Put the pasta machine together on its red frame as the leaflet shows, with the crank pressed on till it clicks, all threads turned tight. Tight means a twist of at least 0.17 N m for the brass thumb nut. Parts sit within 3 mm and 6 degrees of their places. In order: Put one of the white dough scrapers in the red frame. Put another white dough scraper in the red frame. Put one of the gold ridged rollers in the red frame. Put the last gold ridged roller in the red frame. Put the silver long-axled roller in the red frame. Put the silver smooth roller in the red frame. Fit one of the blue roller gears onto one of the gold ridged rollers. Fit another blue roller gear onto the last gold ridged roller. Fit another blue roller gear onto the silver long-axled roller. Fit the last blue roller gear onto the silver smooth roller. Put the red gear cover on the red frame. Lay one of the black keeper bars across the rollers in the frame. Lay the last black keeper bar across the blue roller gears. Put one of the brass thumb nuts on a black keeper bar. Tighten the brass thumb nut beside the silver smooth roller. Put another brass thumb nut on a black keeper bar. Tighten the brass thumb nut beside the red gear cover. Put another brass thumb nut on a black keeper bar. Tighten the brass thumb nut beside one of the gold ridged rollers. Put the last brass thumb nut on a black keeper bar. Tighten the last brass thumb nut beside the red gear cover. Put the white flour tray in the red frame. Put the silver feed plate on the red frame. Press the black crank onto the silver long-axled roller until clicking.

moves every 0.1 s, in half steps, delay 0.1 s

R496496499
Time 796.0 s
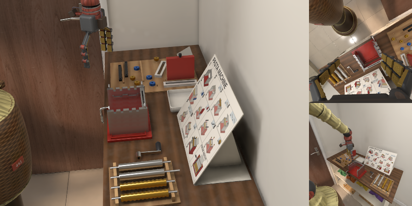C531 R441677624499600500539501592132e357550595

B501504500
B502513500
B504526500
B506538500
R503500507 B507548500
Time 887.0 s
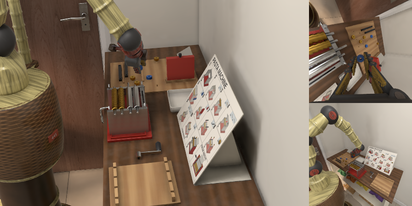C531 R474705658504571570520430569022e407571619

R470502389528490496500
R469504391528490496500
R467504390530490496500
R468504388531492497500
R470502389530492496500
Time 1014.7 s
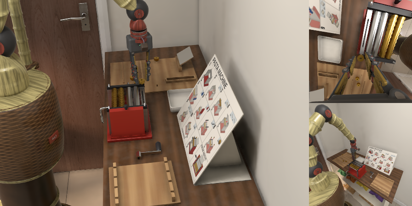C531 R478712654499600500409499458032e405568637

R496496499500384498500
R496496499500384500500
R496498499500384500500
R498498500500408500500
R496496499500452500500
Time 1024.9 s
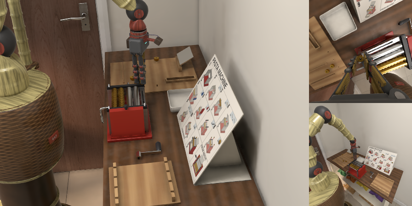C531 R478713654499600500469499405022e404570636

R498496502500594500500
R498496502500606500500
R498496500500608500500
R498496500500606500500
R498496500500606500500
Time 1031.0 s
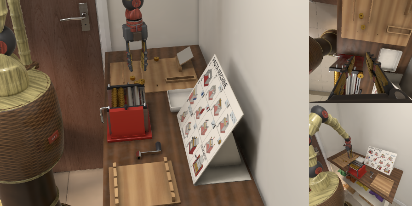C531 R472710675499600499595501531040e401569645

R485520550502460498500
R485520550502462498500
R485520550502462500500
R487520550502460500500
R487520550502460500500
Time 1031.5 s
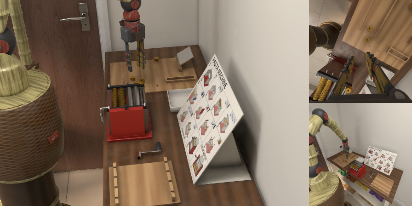C531 R469717689499600500579501562040e404573652

R485522550502462498500
R486520552502462498500
R485520550500462500500
R487520550500460500500
R487522550502460500500
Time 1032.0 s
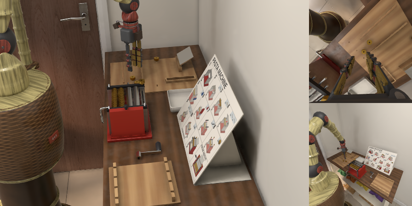C531 R466723702499600500552501585040e406578660

R487520550502462498500
R485520548502464498500
R487522540502468498500
R489528530502476500500
R496522516502488500500
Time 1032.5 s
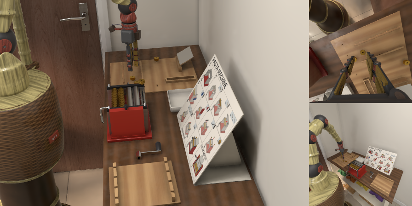C531 R463730715499600500521501598040e407583669

R497516503
R498504500
hold
hold
hold
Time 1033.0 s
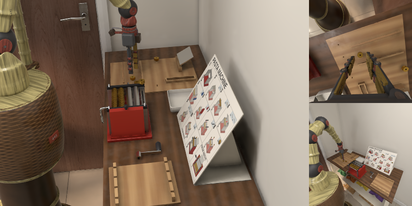C531 R463734717498600500516500599040e409586671

hold
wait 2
R497516497
R497534495498500498500
R497544495
R500534500
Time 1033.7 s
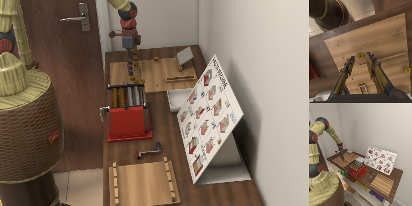C531 R463738716499600500516500599040e410588672

R498522500
R496510499
hold
hold
R498498498
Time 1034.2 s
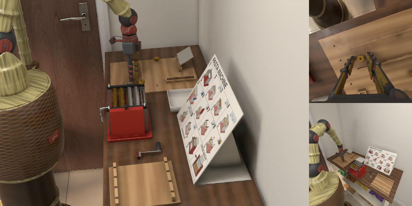C531 R463743717499600500516501599040e412591674

hold
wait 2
R496496499500500500475
hold
hold
R498496500
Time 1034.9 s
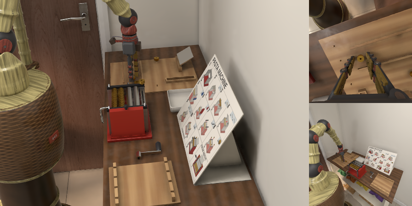C531 R463744716499600500516501599040e412592674

hold
hold
Re498510498
hold
hold
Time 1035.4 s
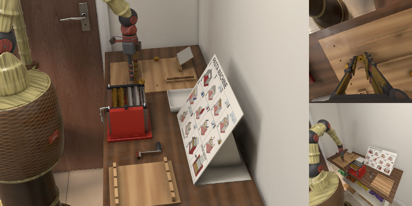C531 R463744717499600500516501599023e412592673

hold
R498482500500498500490
R498456500
R498424500500490498500
R497402497500478500500
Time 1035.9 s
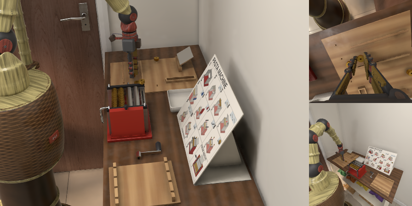C531 R463738717499600500515500599022e411590672

R496394491500468500500
R500400484500462500500
R504416466500460502500
R508434444498460502500
R513452423498460502500
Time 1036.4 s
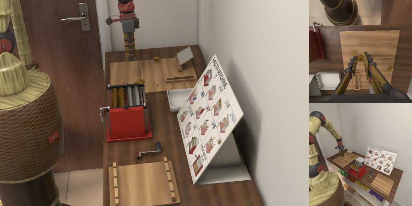C531 R464715712500600501484499599022e402576663

R514464409498460500500
R515474399500460500500
R516480393498460500500
R516484391498460500500
R519486389498460500500
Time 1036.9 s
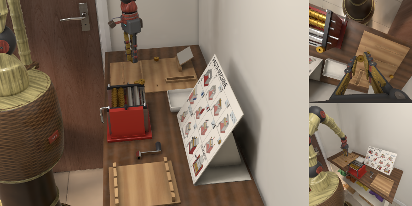C531 R468708688499600501450499587022e398569650

R519486387498460500500
R519486387498460500500
R517486387498460500500
R517484389497460497500
R517484389497460497500
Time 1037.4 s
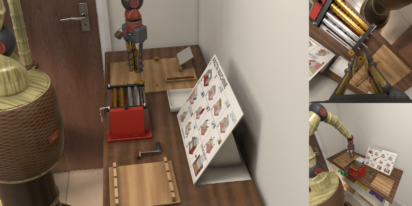C531 R474705659499600502423498564022e397566638

R517484389498458500500
R517486387498458500500
R519486387498460500500
R519488389496460499500
R518492393496460499500
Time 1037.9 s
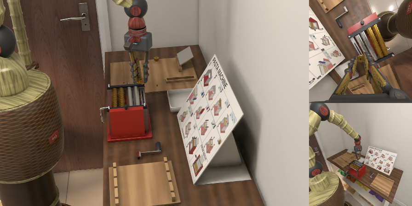C531 R479701631499600502405499532022e397565627

R513504413498464500500
R509522443498474500500
R502532472498484500500
R500526492
R498512498
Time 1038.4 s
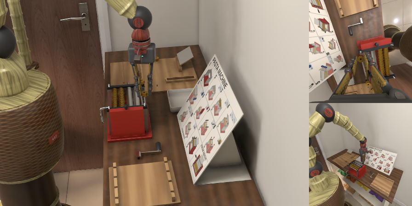C531 R482706615499600501400499508022e402567621

R496502499
hold
hold
hold
hold
hold
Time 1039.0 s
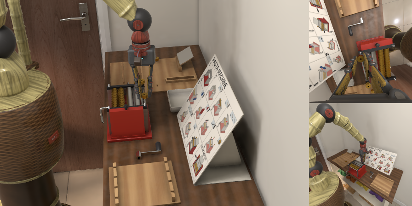C531 R482707615499600501400499508022e403568621

hold
R498502491498500500500
R497506485496500501500
R497508485
R498504489
R497504493
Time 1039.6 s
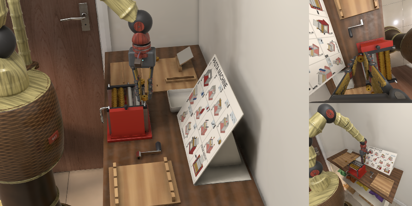C531 R482709613498600499400499508022e404569620

R497502497
R496504499
R496504499
R498508500
R498506500
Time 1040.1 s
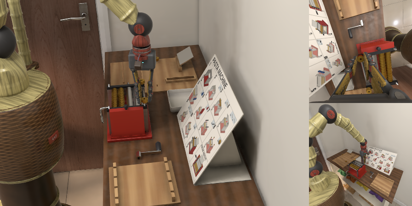C531 R482711612498600499400499508022e405569620

R498506500
R498504498
hold
hold
R498498498500544498500
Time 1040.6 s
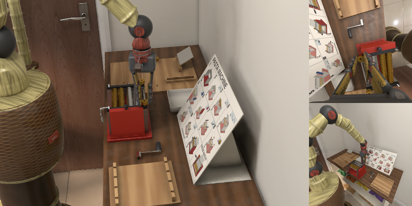C531 R482713612498600499400498508022e407570620

R498498498498590498500
R498498498498612498500
R498498498498614498500
R498498498498616498500
R498498498498616498500
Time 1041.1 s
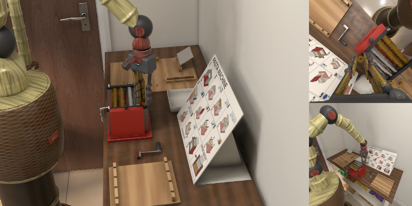C531 R482713612498600499429499570022e407570620

R498498498498616498500
R498498498498616498500
R498498498497616497500
R498498498497616497500
R498498498497616497500
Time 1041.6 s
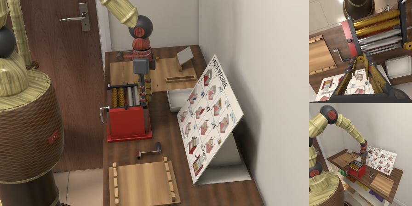C531 R482713612498600499523501597022e407570620

R498498498498616498500
R498496498498614498500
R498496498498614498500
R498496498497616497500
R498496498497616497500
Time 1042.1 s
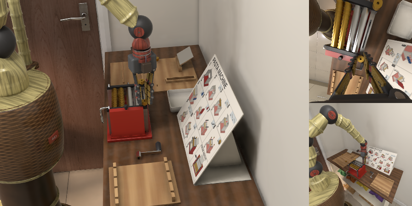C531 R481713612498600499595502531022e407570620

R498496498498616498500
R498496498498616498500
R498496498498616498500
R498496498497616497500
R498496498497616497500
